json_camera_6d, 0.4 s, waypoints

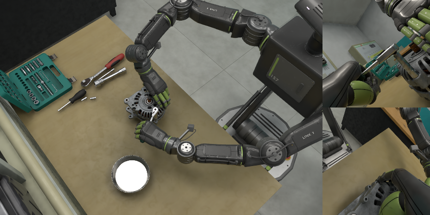R -18 -60 1301, -6 44 89, 75 62 -25, 96, tips 12 -20 119, 21 97 126, 5 110 124, -13 118 114, -28 108 100. L -89 88 1212, -64 5 77, 58 69 44, 0, tips 22 -65 106, 22 -43 63, 5 -40 64, -11 -38 60, -23 -36 56. Camera 1968, -1 -47 -88
{"right": {"position": [-0.018, -0.060, 1.301], "rotation": [0.662, -0.651, 0.372, 0.746, 0.616, -0.253], "gripper": 0.096, "thumb": [0.012, -0.020, 0.119], "index": [0.021, 0.097, 0.126], "middle": [0.005, 0.110, 0.124], "ring": [-0.013, 0.118, 0.114], "little": [-0.028, 0.108, 0.100]}, "left": {"position": [-0.089, 0.088, 1.212], "rotation": [0.506, -0.723, 0.471, 0.577, 0.689, 0.438], "gripper": 0.000, "thumb": [0.022, -0.065, 0.106], "index": [0.022, -0.043, 0.063], "middle": [0.005, -0.040, 0.064], "ring": [-0.011, -0.038, 0.060], "little": [-0.023, -0.036, 0.056]}}

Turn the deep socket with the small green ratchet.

{"right": {"position": [-0.018, -0.058, 1.306], "rotation": [0.680, -0.642, 0.355, 0.730, 0.641, -0.239], "gripper": 0.094, "thumb": [0.009, 0.013, 0.127], "index": [0.022, 0.084, 0.128], "middle": [0.004, 0.096, 0.126], "ring": [-0.014, 0.108, 0.118], "little": [-0.028, 0.102, 0.103]}, "left": {"position": [-0.088, 0.092, 1.213], "rotation": [0.475, -0.734, 0.485, 0.587, 0.675, 0.446], "gripper": 0.000, "thumb": [0.026, -0.083, 0.091], "index": [0.019, -0.038, 0.062], "middle": [0.005, -0.040, 0.064], "ring": [-0.010, -0.038, 0.058], "little": [-0.022, -0.039, 0.052]}}
